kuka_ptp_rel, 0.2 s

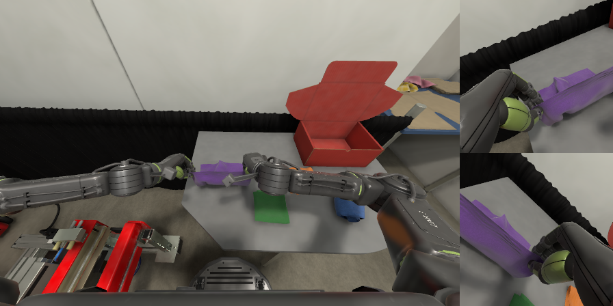R joints 59 36 -78 131 21 -92 77, 422 -65 888, 16 3 -99, 98 14 16, 0, tips 16 43 123, 21 56 126, 4 48 125, -13 47 122, -28 49 109. L joints 80 67 -102 135 25 -45 95, 416 140 895, 10 -40 -91, -98 9 -15, 0, tips 14 -45 122, 22 -55 125, 4 -57 124, -13 -52 122, -28 -54 109. Torso joints 393. Base. Head 0 48. Camera 101 1 1361, 67 0 -74, 0 -100 0

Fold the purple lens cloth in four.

R: PTP_REL {A1 -0.93, A2 0.06, A3 -0.62, A4 1.86, A5 -1.94, A6 -0.98, A7 1.14}
R: GRIP(0.1)
L: PTP_REL {A1 -0.78, A2 -0.03, A3 -0.02, A4 2.30, A5 -2.51, A6 -3.81, A7 0.66}
